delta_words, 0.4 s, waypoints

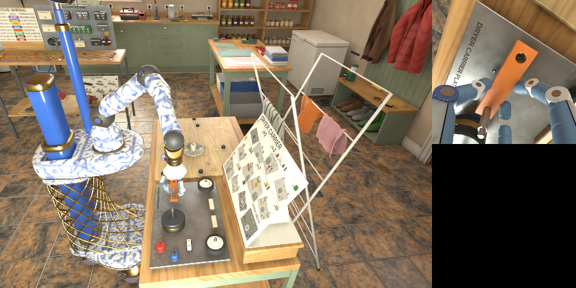R -140 781 814, -2 100 2, 99 2 13, 32, tips 0 -27 147, 19 13 145, -19 13 145. Base. Camera 837, 2 56 83, 100 -4 0

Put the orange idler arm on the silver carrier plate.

R down 17 tipaway 0 close 14t500507498i499496499m503497499 B500500500
